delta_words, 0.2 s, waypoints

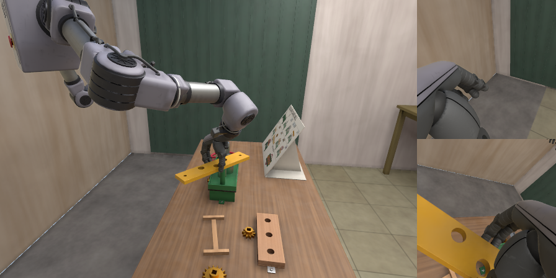R 17 368 724, 3 100 -2, -59 3 81, 48, tips 14 15 124, 23 78 125, 5 79 125, -12 43 55, -28 40 51. L -362 258 1508, 32 86 39, 66 9 -74, 96, tips 15 12 123, 26 -105 124, 5 -106 125, -16 -106 122, -40 -102 103. Base. Camera 1429, 0 36 93, 100 0 0

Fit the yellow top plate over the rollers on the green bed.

R right 1 up 2 away 1 close 15t505541487i498479496m500479494r500500500l500500500 L away 1 B508504546
